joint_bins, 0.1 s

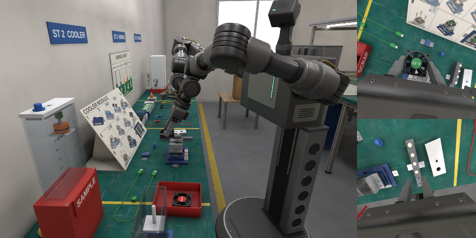R joints 111 26 -114 115 -69 11 12, 475 -189 109, 0 -1 -100, -26 -96 1, 24. L joints 112 4 -110 103 -65 -11 -2, 568 15 152, 46 -10 -88, -18 -98 1, 59. Torso joints 652. Base. Camera 701 826 506, -21 -91 -35, -97 22 -1

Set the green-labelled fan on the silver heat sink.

128 128 128 128 128 128 128 56 127 123 128 138 126 119 138 114 129 128 128 128
